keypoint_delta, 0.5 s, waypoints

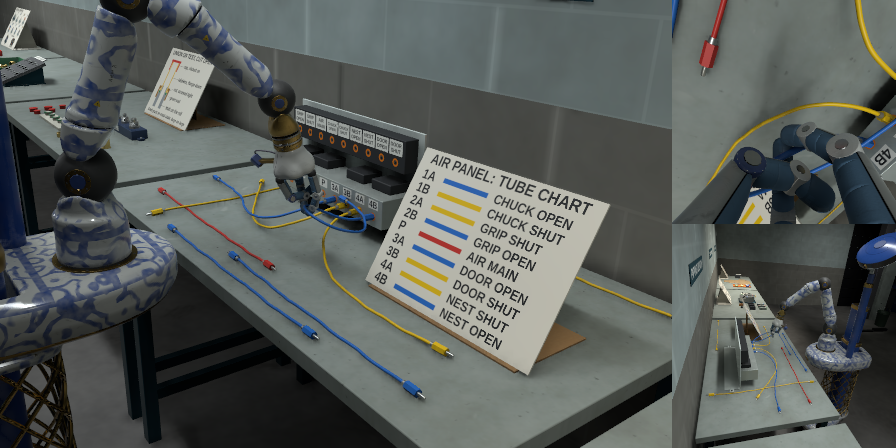R -56 488 1362, 22 96 15, 81 -26 52, 12, tips 0 28 101, 6 2 144, -7 2 145. Base. Camera 609, 1 36 93, 100 -2 0

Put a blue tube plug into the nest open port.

R430446495466501478451516461t500500501i497500498m504499498 B500500500
